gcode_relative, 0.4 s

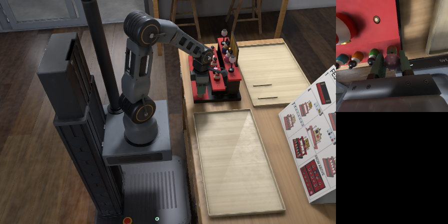R 339 177 68, 0 0 -100, -4 -100 0, 35. Base. Camera 175 -831 962, 0 70 -72, 100 -6 -6

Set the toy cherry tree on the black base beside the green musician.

G91 G1 X-0.1 Y0.3 Z-0.4 A0.0 B0.0 C0.0 S49.5
